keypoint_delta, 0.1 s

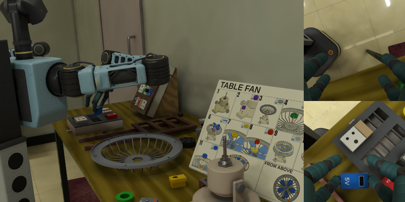R -268 354 1483, -44 89 16, 34 0 94, 35, tips 19 -26 131, 19 26 131, -19 28 132, -19 -29 131. L -585 331 1682, -26 97 -2, -7 0 100, 77, tips 19 47 131, 19 -46 131, -19 -47 131, -19 47 131. Base. Camera 481, -1 23 97, 100 6 0

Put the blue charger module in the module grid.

R482500508504499554551499533t500500500i500500500m500491498r500509498 L500500500500500496499500505t500500500i500500500m500500500r500499500 B500500500
